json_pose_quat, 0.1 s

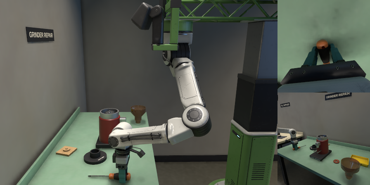R 584 158 14, 0 0 -100, 13 99 0, 44. Base. Camera 541 1062 640, -3 -97 -24, -100 3 0
{"arm": {"position": [0.584, 0.158, 0.014], "rotation": [0.001, -0.067, -0.998, -0.002], "gripper": 0.044}, "base": [0.000, 0.000, 0.000]}

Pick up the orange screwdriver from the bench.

{"arm": {"position": [0.584, 0.158, 0.015], "rotation": [0.000, -0.067, -0.998, -0.002], "gripper": 0.040}}
